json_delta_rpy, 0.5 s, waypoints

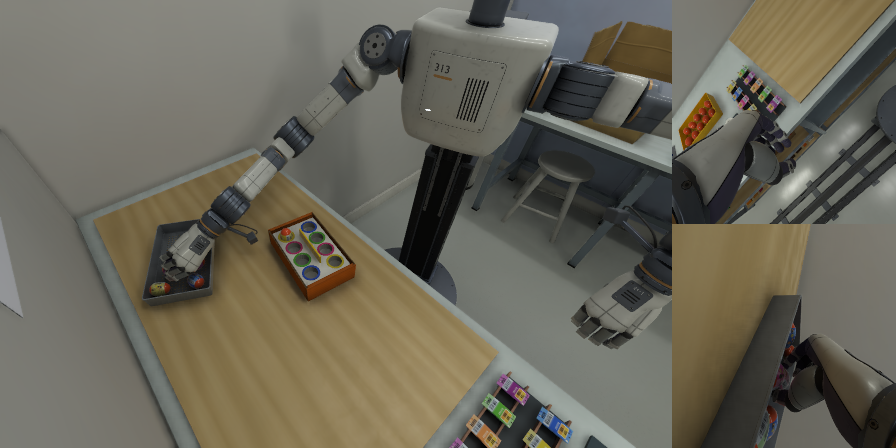R 694 -457 35, 38 -71 -60, 88 47 0, 16, tips 15 24 124, 15 67 126, 6 43 71, -10 40 62, -21 39 56. L 392 399 138, -27 16 -95, -82 48 31, 18, tips 15 -30 124, 21 -63 126, 4 -63 125, -13 -64 122, -28 -66 109. Base. Camera 897 130 688, -61 -35 -71, -52 86 2

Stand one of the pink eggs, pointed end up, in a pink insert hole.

{"right": {"position": {"x": -27.4, "y": 30.6, "z": 60.4}, "rotation": {"roll": 11.9, "pitch": 5.0, "yaw": -0.9}, "grip": 0.02, "thumb": {"thumb_x": 0.4, "thumb_y": 7.9, "thumb_z": -1.5}, "index": {"index_x": 1.2, "index_y": -9.5, "index_z": -2.0}, "middle": {"middle_x": 0.1, "middle_y": 0.0, "middle_z": -5.5}, "ring": {"ring_x": 0.0, "ring_y": 1.0, "ring_z": -4.1}, "little": {"little_x": 0.0, "little_y": 1.2, "little_z": -2.9}}, "left": {"position": {"x": -0.1, "y": 0.0, "z": 0.1}, "thumb": {"thumb_x": 0.0, "thumb_y": -0.1, "thumb_z": 0.0}, "index": {"index_x": 0.0, "index_y": 0.1, "index_z": 0.0}, "middle": {"middle_x": 0.0, "middle_y": 0.5, "middle_z": -0.4}, "ring": {"ring_x": -0.1, "ring_y": 0.3, "ring_z": -0.3}, "little": {"little_x": 0.0, "little_y": -0.1, "little_z": 0.0}}, "base": {"forward": 0.1, "left": 0.2, "turn_left": 0.0}}
